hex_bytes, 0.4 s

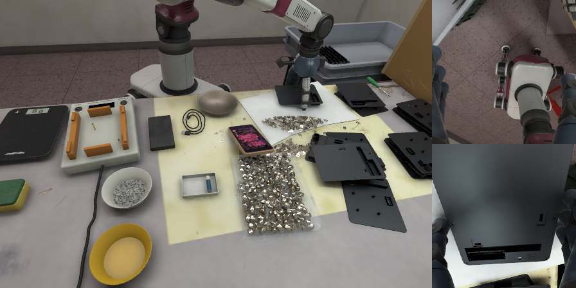R 313 469 723, 8 100 2, 0 -2 100, 125, tips 0 -73 145, 23 70 146, 0 70 147, -23 70 147. L 337 166 992, 0 100 0, -57 0 -82, 126, tips 0 76 145, 23 -74 147, 0 -74 147, -23 -74 147. Camera 489, 3 72 70, 100 -4 0

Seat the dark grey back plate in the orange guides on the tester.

8008008008008008000D48008327FF8007C48018007D37FF8007C47FF800800800800800800000800800800800800800800800800800800800
